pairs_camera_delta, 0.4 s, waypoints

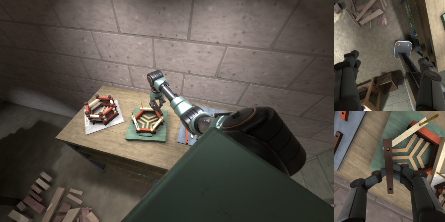R -60 -25 872, 0 65 76, -90 34 -28, 9, tips 0 -14 145, 12 13 146, -12 13 146. L -480 227 124, 0 64 77, 71 -54 45, 126, tips 0 75 145, 12 -74 147, -12 -74 147. Base. Head -45 50. Camera 1682, 0 -64 -77

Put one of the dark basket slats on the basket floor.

R: position x=+0 y=+13 z=+15 grip=-9 thumb thumb_x=+0 thumb_y=+24 thumb_z=-12 index index_x=+0 index_y=-20 index_z=-9 middle middle_x=+0 middle_y=-18 middle_z=-8 | L: position x=+0 y=+0 z=+0 | base forward=+0 left=+0 turn_left=+0.0 | head pan=+0.1 tilt=-0.1
